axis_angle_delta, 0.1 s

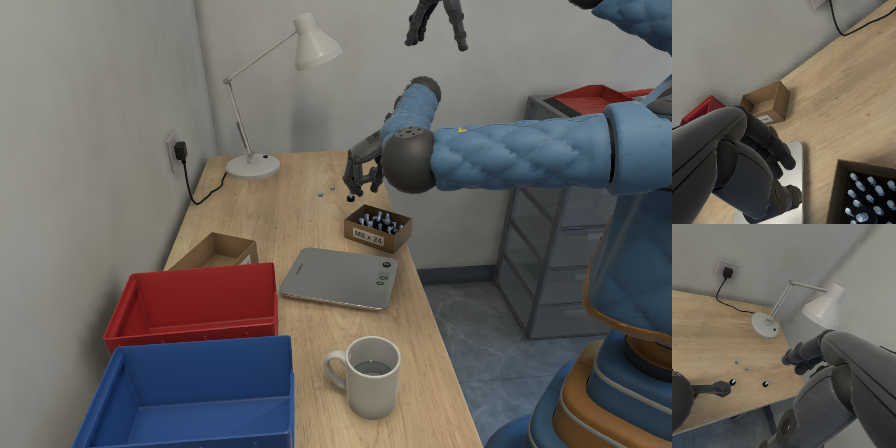R 551 3 1210, 0 0 -100, 100 0 0, 96, tips 17 -13 122, 29 106 124, 6 107 125, -18 107 121. L 589 179 936, 0 0 -100, -61 -79 0, 17, tips 17 -30 124, 25 -64 125, 6 -64 125, -13 -41 66. Camera 26 893 1384, 58 -63 -51, -75 -67 -2

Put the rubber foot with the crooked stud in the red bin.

right position: 0.0 0.0 0.0; rotation: 0.37 -0.93 -0.05 0.1
left position: 0.1 -3.8 -2.6; rotation: -0.03 0.62 0.79 0.3; gripper: 1.8; thumb: 0.0 0.0 0.0; index: 0.0 0.0 0.0; middle: 0.0 0.0 0.0; ring: 0.0 0.0 0.0
